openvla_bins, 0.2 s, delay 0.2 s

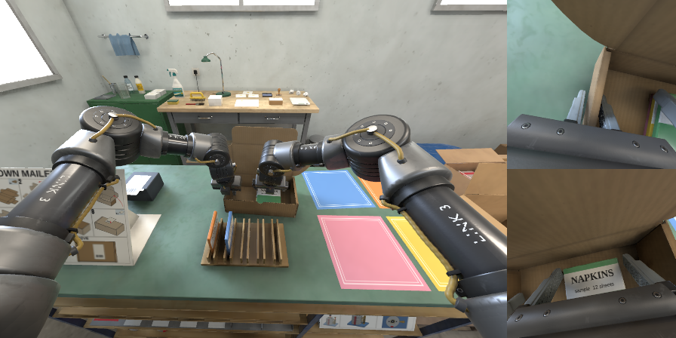R 71 82 740, 6 34 94, 99 6 -9, 110. L -100 101 739, 3 51 86, 100 7 -7, 24. Base. Head 6 38. Camera 561, 0 -79 -62

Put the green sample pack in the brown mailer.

127 114 107 130 127 127 255 125 107 103 128 129 129 55 128 128 128 128 128
